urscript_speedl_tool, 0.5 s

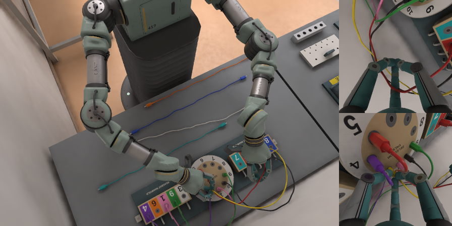R 156 968 51, 69 68 -25, 63 -73 -25, 7, tips 0 -16 147, 7 3 142, -10 4 144. L 312 883 86, 22 69 -69, -20 72 66, 0, tips 0 5 146, 5 -3 146, -5 -4 147. Base. Camera 1868, 0 94 35, 100 0 0

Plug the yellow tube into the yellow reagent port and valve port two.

speedl(in_tool([0.002, 0.001, 0.000, 0.01, 0.00, 0.00]), a=5) # right
rq_move(228) # right
set_thumb([0.000, 0.000, 0.000]) # right
set_index([-0.004, -0.003, -0.002]) # right
set_middle([0.002, -0.002, -0.001]) # right
speedl(in_tool([-0.001, 0.000, -0.001, 0.00, 0.00, 0.00]), a=5) # left
rq_move(180) # left
set_thumb([0.000, 0.107, 0.046]) # left
set_index([0.105, -0.060, 0.069]) # left
set_middle([-0.109, -0.064, 0.073]) # left
set_base([0.000, 0.000, 0.000])
